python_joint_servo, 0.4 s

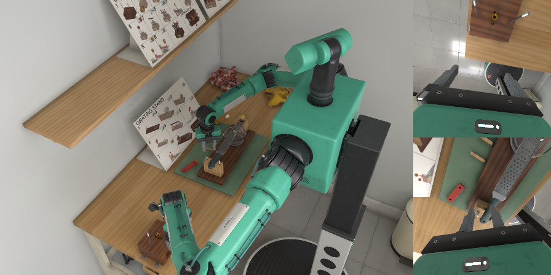R joints 60 27 -84 96 63 -86 120, 541 -77 155, 0 -2 -100, -77 -64 1, 37. L joints 31 82 -58 126 68 -74 46, 379 406 201, -1 0 -100, 1 -100 0, 110. Torso joints 841. Base. Camera -179 1010 1483, 40 -60 -69, -86 -51 -6
right.servo_j([1.056, 0.469, -1.462, 1.684, 1.091, -1.508, 2.089])
right.gripper.move(0.037)
left.servo_j([0.548, 1.429, -1.017, 2.208, 1.188, -1.284, 0.803])
left.gripper.move(0.110)
torso.move(0.841)
base.move(0.000, 0.000, 0.000)

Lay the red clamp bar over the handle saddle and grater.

right.servo_j([1.118, 0.423, -1.520, 1.591, 1.139, -1.456, 1.558])
left.servo_j([0.546, 1.428, -1.019, 2.206, 1.186, -1.281, 0.803])
torso.move(0.842)
